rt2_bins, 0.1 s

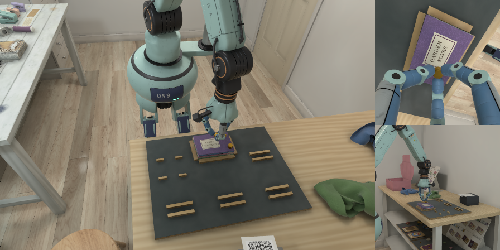R 397 115 80, -1 -1 -100, -99 14 0, 12, tips 0 -13 146, 13 7 146, -12 7 147. Base. Camera 848 -93 615, -68 16 -72, 19 98 4

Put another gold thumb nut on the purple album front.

0 124 137 128 128 127 144 255 128 128 128 128 128 128 128 128 128 128 128 128
